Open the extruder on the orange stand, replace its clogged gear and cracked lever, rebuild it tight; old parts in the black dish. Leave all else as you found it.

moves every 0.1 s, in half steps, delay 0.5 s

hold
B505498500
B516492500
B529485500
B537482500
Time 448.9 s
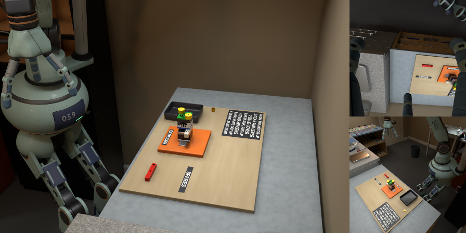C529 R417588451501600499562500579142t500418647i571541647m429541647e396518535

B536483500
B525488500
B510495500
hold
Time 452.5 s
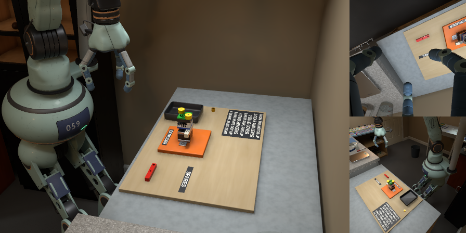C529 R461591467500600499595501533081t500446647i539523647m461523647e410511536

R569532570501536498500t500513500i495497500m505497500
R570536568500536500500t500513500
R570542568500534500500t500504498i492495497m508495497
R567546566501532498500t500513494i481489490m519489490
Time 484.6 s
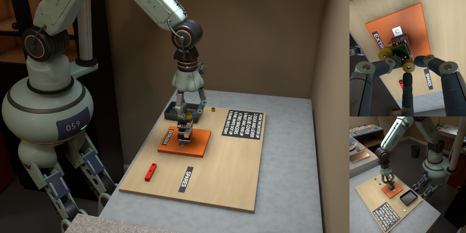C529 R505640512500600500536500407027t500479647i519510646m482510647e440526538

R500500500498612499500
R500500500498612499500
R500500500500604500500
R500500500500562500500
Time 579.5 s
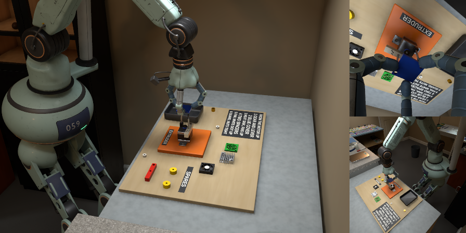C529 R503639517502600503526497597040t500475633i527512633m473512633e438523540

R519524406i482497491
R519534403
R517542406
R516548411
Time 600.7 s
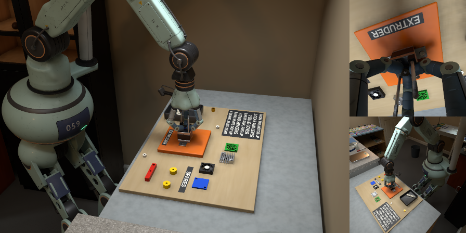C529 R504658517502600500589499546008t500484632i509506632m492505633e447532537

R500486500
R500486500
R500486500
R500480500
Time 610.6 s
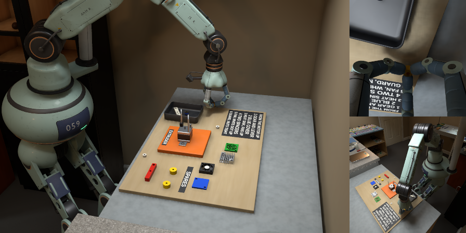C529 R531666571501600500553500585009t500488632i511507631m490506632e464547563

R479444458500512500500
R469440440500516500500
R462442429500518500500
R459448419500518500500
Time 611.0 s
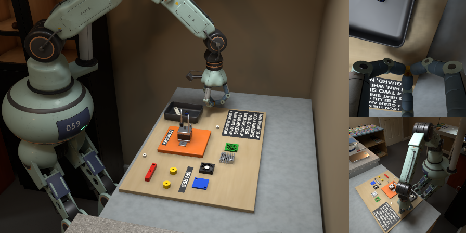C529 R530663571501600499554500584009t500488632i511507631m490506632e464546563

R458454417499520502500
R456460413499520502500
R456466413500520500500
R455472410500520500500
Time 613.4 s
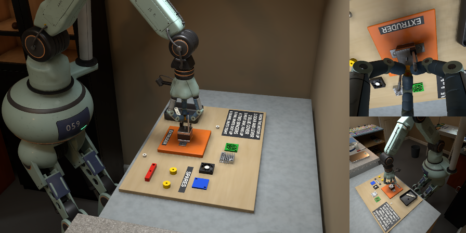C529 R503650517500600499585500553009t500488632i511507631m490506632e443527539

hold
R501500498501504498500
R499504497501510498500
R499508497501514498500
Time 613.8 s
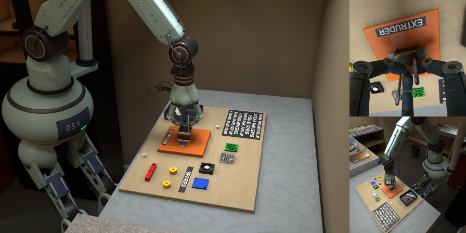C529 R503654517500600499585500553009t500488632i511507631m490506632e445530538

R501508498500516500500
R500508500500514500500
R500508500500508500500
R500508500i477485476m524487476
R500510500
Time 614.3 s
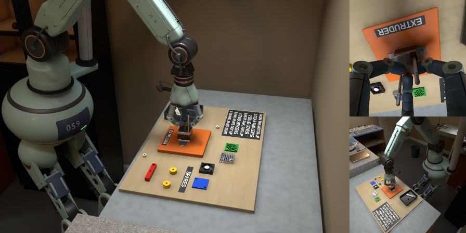C529 R503654517501600499587499550009t500488632i511507631m490506632e445530538

R500512500
R500514500
R500514500
R500514500
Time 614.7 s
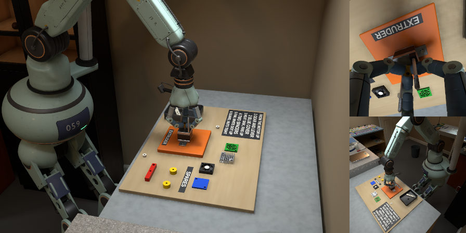C529 R503656517501600500591499541009t500488632i511507631m490506632e445530538

R499514502
R499514502
R500516500
hold
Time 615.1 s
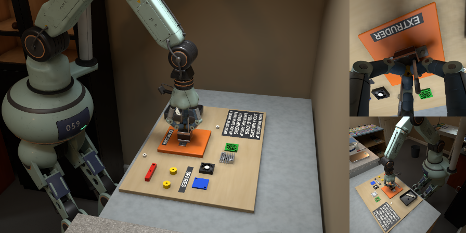C529 R503657517501600499591499541009t500488632i511507631m490506632e446531537

Ri476486477m524486476
R500502500
hold
R500502500500500500500
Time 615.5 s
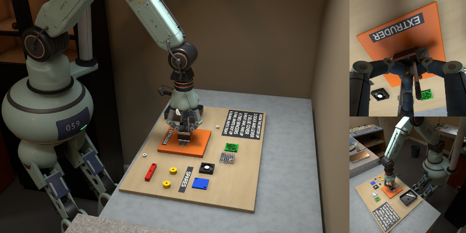C529 R503658517502600499591499541009t500488631i511507631m490506632e447532537

hold
hold
hold
R499502502t500510493i487492490m514492489
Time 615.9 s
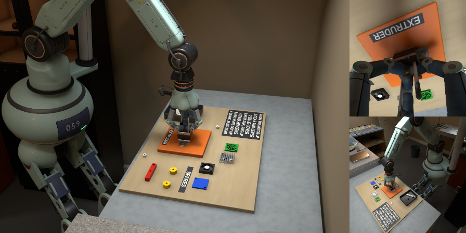C529 R503658517501600500591499541009t500488632i511507631m490506632e447532537

R499500502t500500499i499500500m501500500
Rt500498500i502501500m498501500
Rt500496500i503502500m497502500
hold
R500498500
R500488500
R500476500
R498462499i500499500
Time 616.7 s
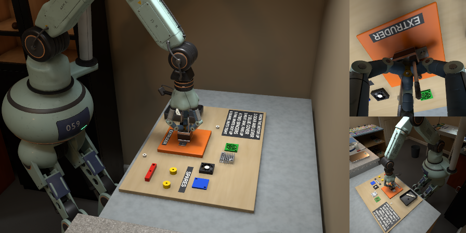C529 R503658517502600499591499541012t500486632i512508632m488507632e446532537

R500450500
R500446500m500499500
R500446500t500501500
R501446498
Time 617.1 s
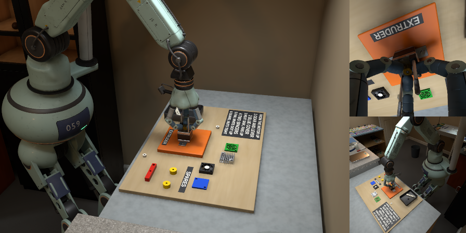C529 R503656517501600500591499541016t500484632i514509632m487508632e446531537

R501448498
R500458500t500499500m499501500
R500468500t500499501i501500501
R500484500
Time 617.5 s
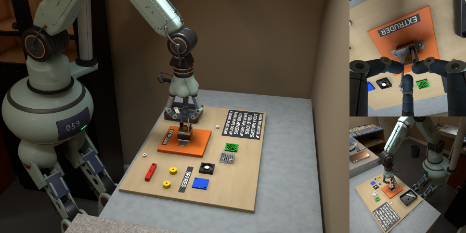C529 R503645517502600499591499541016t500484632i514508632m487508632e441526539

R500496500i501501501
hold
hold
Rt500497503i502501503m497502503
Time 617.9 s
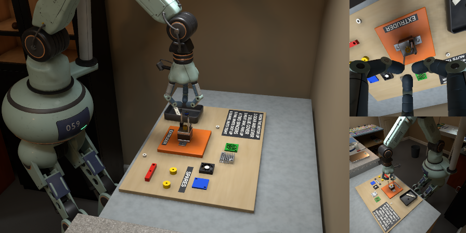C529 R503635517502600499591499541016t500484632i514508632m486508632e436522541

Rt500483511i514508511m485508511
Rt500463516i534520516m465520517
Rt500445511i548528511m452528512
Rt500455502i542524502m459524502
Rt500472497
hold
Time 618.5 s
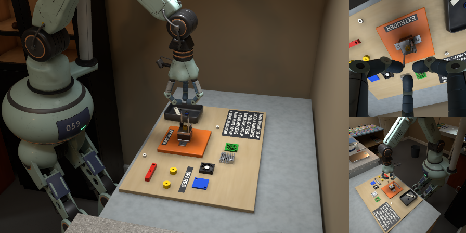C529 R503634517502600500591499541019t500483633i515509633m485509633e435521542

hold
hold
R497488493500504500500t500513500i490494500m510494500
R491476485500510500500m511494500
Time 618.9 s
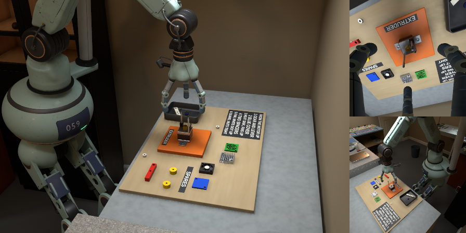C529 R503634517502600500591499541126t500429649i561535649m439535650e435521542

R479476466500516500500t500511500i490495500m510494500
R466484445500522500500t500507499i491495499m509495499
R456500427500528500500t500505500i491495500m510494500
R451514417500530500500t500505500i490494500m510494500
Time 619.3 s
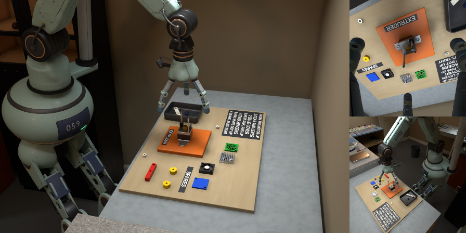C529 R503634517502600500591499541142t500418647i571541647m430541646e435521542

R451526417502532501500t500506500i490494500m511494500
R450534419502534501500t500508500i490494500m510494500
R454546423499534502500t500508500i490494500m510494500
R456554427497532501500t500508500i490494500m510494500
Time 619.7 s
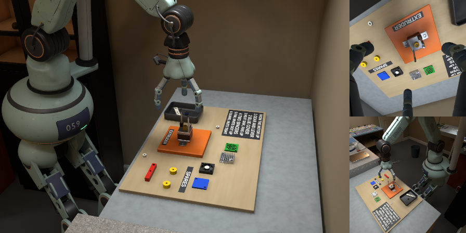C529 R498629510502600500595499530117t500433647i558534647m443533647e431519540

R459566434499530502500t500508500i490494500m510494500
R467572444500528500500t500509500i490494500m510494500
R476576456498524499500t500511500i489494500m510494500
R484572473498518499500t500512500i489494500m510494500
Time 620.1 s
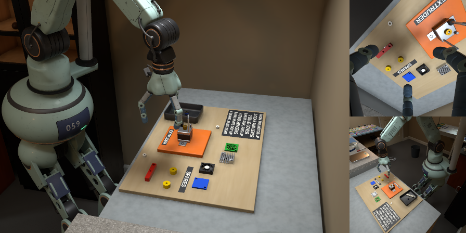C529 R487635492501600501600498506092t500441647i545526647m456526646e430521532

R491556487499512502500t500512500i495497500m505498500
R496538495499506502500t500513500i496497500m504498500
R498520499t500506500i498499500m501499500
Rt500508497i487492495m513492495
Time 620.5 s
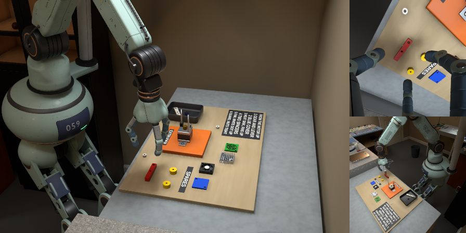C529 R479649477501600501598499483067t500451647i534519647m468519647e432528522

Rt500505500i499499500m501499500
Rt500510497i490494496m510495496
R502500501t500501501i505503502m495503502
R504508498
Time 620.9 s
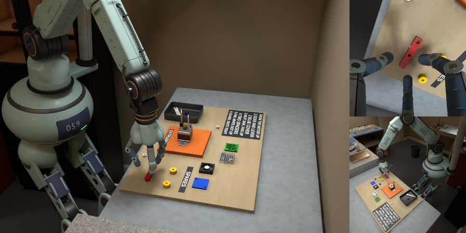C529 R476661473500600500596500473044t500467647i525514647m476514647e435535516

R507514497499498497500
R504518498
R501518498500498500500
R501516498
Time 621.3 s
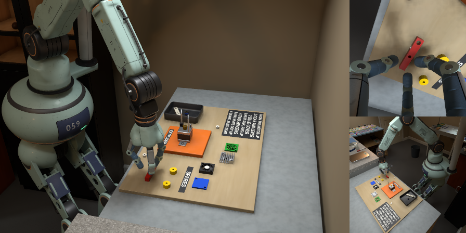C529 R476662473501600500596499473028t500476646i518510645m482510645e436535516

R500514500
hold
hold
R500500500
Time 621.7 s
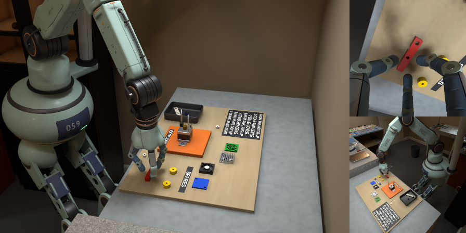C529 R477665472502600500596498474035t500474646i522513647m478513646e436537515

hold
Rt500506500i496498500m504498500
Rt500510500
R500502500t500505500i495498500m504498500
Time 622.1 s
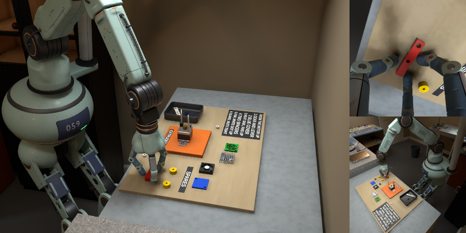C529 R477667472501600500597499474035t500474646i522513647m478513646e438539514

Rt500504500i495497500m504497500
Ri496497500m504497500
Rt500501499i499499499m501499499
Rt500505498i495497497m505497497
Rt500509496i490494495m510494495
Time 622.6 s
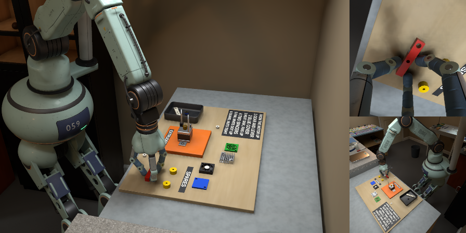C529 R477668472501600500597499474026t500481647i519511647m481511647e438539514

Rt500511495i488492493m512493493
Ri490493494m509493494
Rt500512495i494493496m505493497
Rt500511495i494493496m505494497
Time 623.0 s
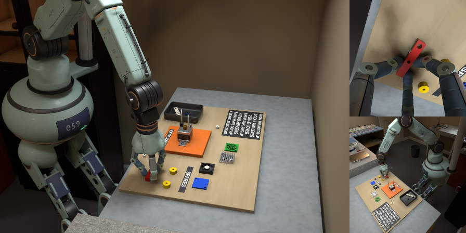C529 R477668472501600500597499474021t500482646i516510647m484510646e438539514

hold
hold
hold
hold
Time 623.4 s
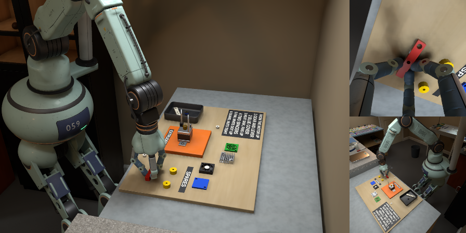C529 R477668472501600500597499474011t500483646i509508643m491508643e438539514

R500498500
R500492500
R500484500
R500476500
R500474500
R500482500
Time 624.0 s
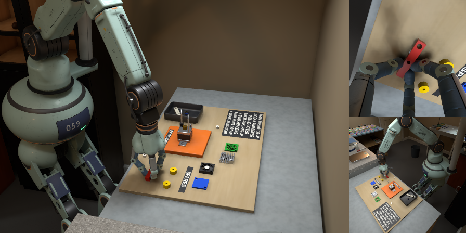C529 R477668472501600500597499474011t500484646i509508643m491508643e438539514

hold
hold
hold
R503484502
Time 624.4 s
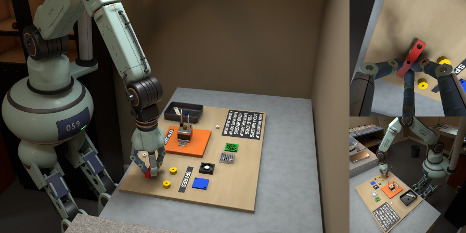C529 R477665472501600500597498474011t500484646i509508643m491508643e437537515

R506466506
R514448519501500503500
R525438532
R538430548502500504500
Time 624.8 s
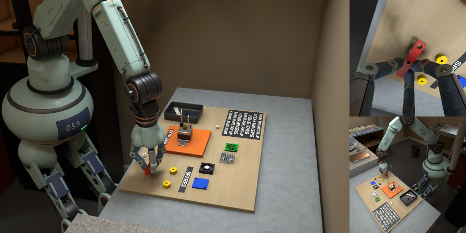C529 R477662472501600500597498474011t500484646i509508643m491508643e436536515

R545434559501500506500
R553442566501502506500
R555448570502502504500
R558456572504500505500
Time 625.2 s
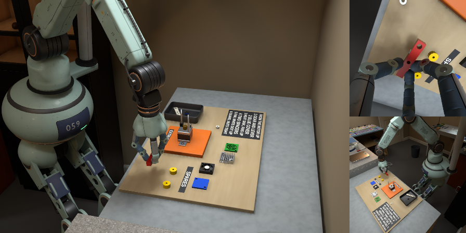C529 R479653475500600500597500474011t500484646i509508643m491508643e434532519

R559466575504500505500
R555482570502500504500
R549496562
R533512542502500501500
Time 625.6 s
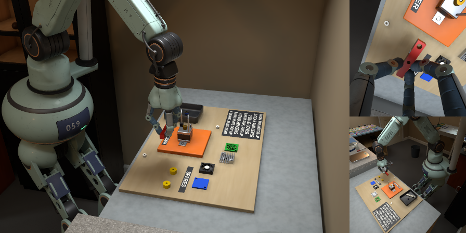C529 R490639489497600501596503473011t500484646i509508643m491508643e434526528

R517522522502500501500
R507518507
hold
hold
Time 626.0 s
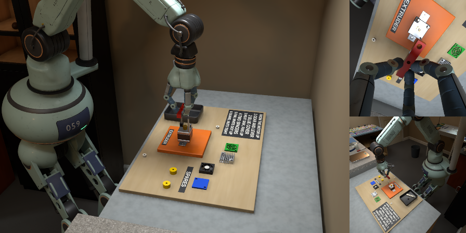C529 R502633505494600502596507474011t500484646i509508643m491508643e438526535

hold
R500502500502500501500
R500506500501500503500
R500510500
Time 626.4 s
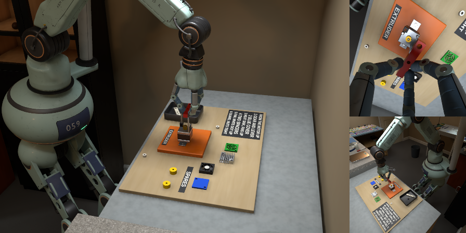C529 R506637509493600503596508473011t500484646i509508643m491508643e442528537

R501508503
R499506502
R500506500
R500506500
hold
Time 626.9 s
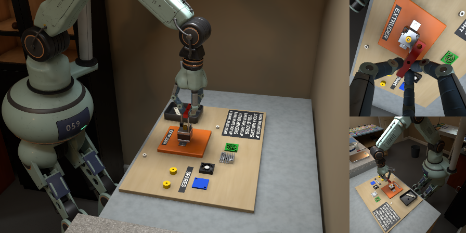C529 R506637509492600503596508474011t500484646i509508643m491508643e443529536

R500502500
hold
hold
hold
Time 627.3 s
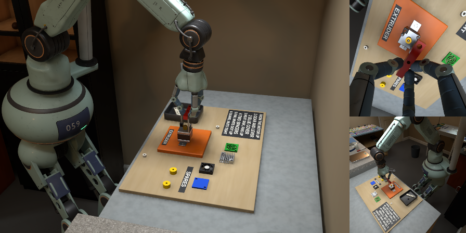C529 R506639509492600503596509474011t500484646i509508643m491508643e444529536

R500500500499500502500
R500504500
R502508501499500502500
R500510500
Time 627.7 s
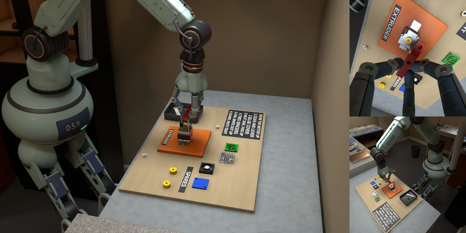C529 R506639509492600503596509474011t500484646i508508643m492508643e444530536

R500510500499500502500
R500510500
R500510500
R500510500
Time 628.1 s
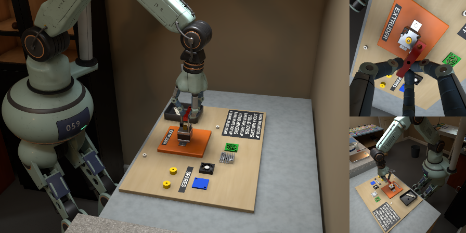C529 R506640509491600503596509473011t500484646i508508643m492508643e444530536

R500510500
R500510500
R500510500498500499500
R500510500
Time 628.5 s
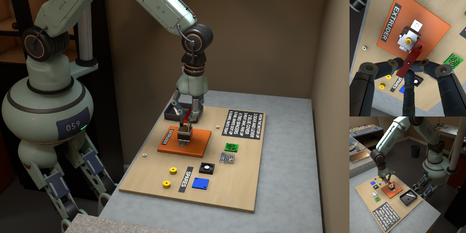C529 R506642509490599502596510473011t500484646i508508643m492508643e445531536

R500510500497500501500
R500510500
R502510501497500501500
R500510500497500501500
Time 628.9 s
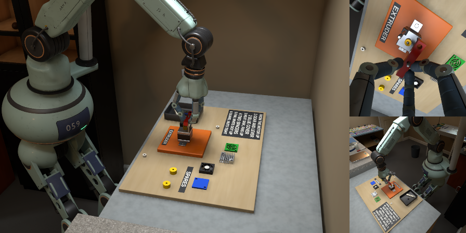C529 R506644509490599502596510473011t500484646i508508643m492508643e446532535

R499510502497500501500
R499510502497500501500
R500510500497500501500
R500510500497500501500
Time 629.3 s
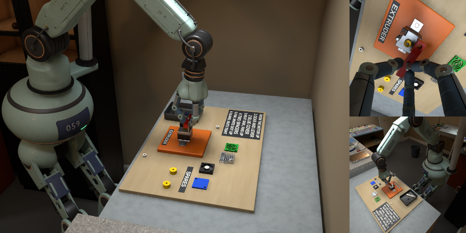C529 R506647509490599500596510473011t500484646i508508643m492508643e447533536

R500508500
R500504500
R500502500
hold
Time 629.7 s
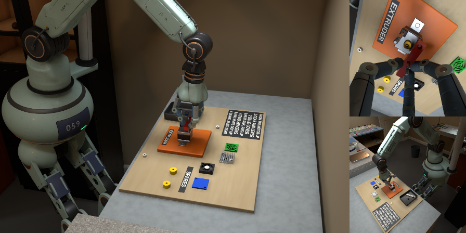C529 R506649510489599498596510473011t500484646i508508643m492508643e448534536

hold
hold
R502502501
R502504501498498499500
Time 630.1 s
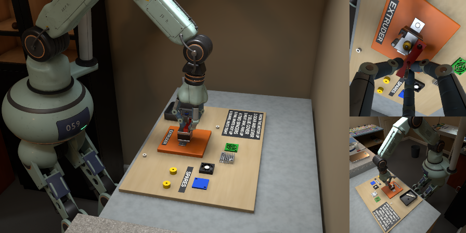C529 R506650509489599497596510473011t500484646i508508643m492508643e449534536

R500506500
R500506500
R500506500
R500506500
R500508500503500499500
R500510500
R498510499506500499500
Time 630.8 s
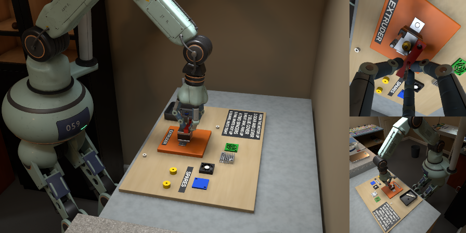C529 R506651509490599496596509474010t500484646i508508643m492508643e449535536

R498508499506500499500
R500506500506500499500
R500504500
R500502500
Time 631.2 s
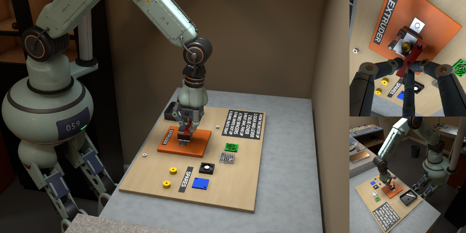C529 R506653509490599497596509474010t500484646i508508643m492508643e450535535

hold
hold
Rt500505498i497496499m502497499
Rt500501500i499500500m501500500
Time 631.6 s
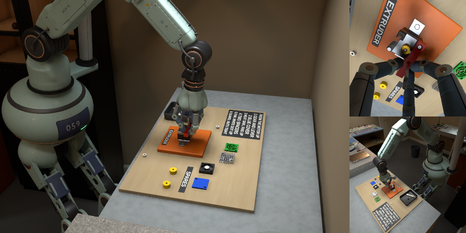C529 R506654509490600501596509474010t500484646i508508643m492508643e450537534

Rt500498500i502501500m498501500
Rt500496500i504502500m496502500
Rt500493500i509503501m491503501
R500496500t500493500i510503502m490503502
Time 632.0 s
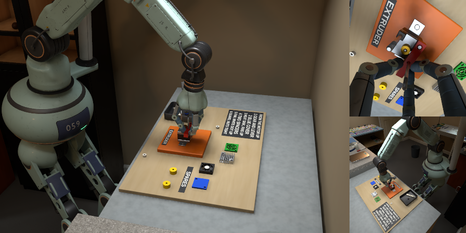C529 R506655509491600501596509474010t500484646i508508643m492508643e450537534

R500486500t500496500i509502502m492502502
R500472500m495501502
R500456500m497501501
R500446500i502500501
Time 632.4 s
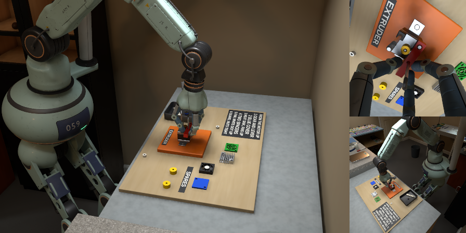C529 R506655509491600501596509474017t500480647i511510644m489510643e450537534

R500442500m498500501
R500442500
R500454500
R500466500
